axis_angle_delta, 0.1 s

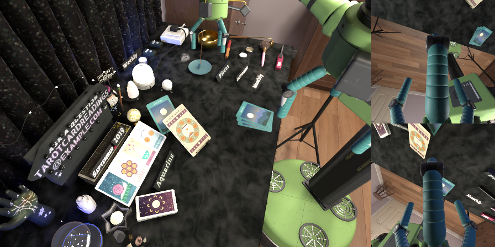R 411 -420 278, 16 34 -92, 11 -94 -33, 102. L 477 18 456, 0 0 -100, 0 -100 0, 102. Camera 733 127 715, -23 -56 -80, -91 40 -2

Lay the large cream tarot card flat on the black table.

right position: 2.8 1.2 -3.5; rotation: 0.84 -0.55 0.00 16.8; gripper: 10.2
left position: 0.0 0.0 0.0
